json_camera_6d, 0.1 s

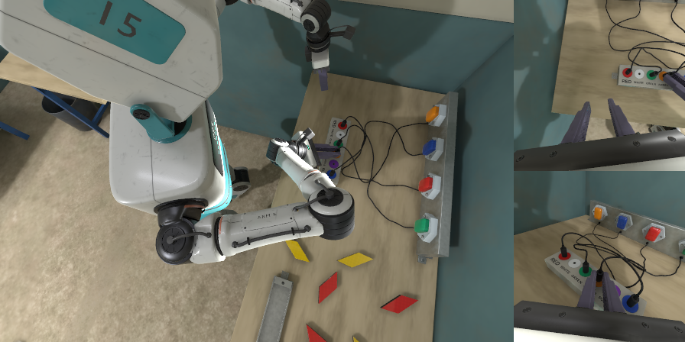R 283 -70 853, 85 -3 52, 24 90 -35, 14. L 243 -324 849, 34 33 88, -6 94 -33, 40. Base. Camera 861, -8 -34 -94
{"right": {"position": [0.283, -0.070, 0.853], "rotation": [0.463, -0.425, -0.778, 0.243, 0.905, -0.349], "gripper": 0.014}, "left": {"position": [0.243, -0.324, 0.849], "rotation": [0.940, -0.057, -0.337, -0.062, 0.941, -0.333], "gripper": 0.040}, "base": [0.000, 0.000, 0.000]}

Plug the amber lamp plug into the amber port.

{"right": {"position": [0.283, -0.064, 0.869], "rotation": [0.497, -0.424, -0.757, 0.244, 0.906, -0.347], "gripper": 0.000}, "left": {"position": [0.245, -0.324, 0.850], "rotation": [0.941, -0.057, -0.335, -0.062, 0.940, -0.334], "gripper": 0.040}, "base": [0.000, 0.000, 0.000]}
